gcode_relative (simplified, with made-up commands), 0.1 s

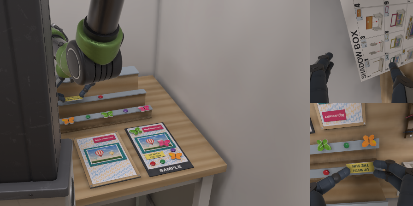R 532 -81 86, 0 0 -100, -24 97 0, 47, tips 0 -32 129, 12 32 131, -12 32 131. L 554 395 285, 67 23 -71, -74 9 -66, 126, tips 0 75 145, 12 -74 147, -12 -74 147. Camera -584 -170 740, 85 -14 -51, -13 -99 5

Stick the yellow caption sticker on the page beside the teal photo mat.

T1 G91 G1 X-21.6 Y-7.9 Z-3.9 A0.0 B0.0 C0.0 S31.6
